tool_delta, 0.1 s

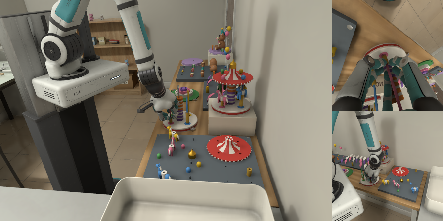R -18 484 893, 23 88 41, 43 -47 77, 21, tips 0 -18 146, 18 -5 147, 11 16 147, -11 15 147, -18 -6 147. Base. Camera 533, -3 46 89, 100 7 0

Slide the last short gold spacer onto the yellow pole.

R499526451500500500499t500500501i501500500m500499500r500500500l500500500 B500500500
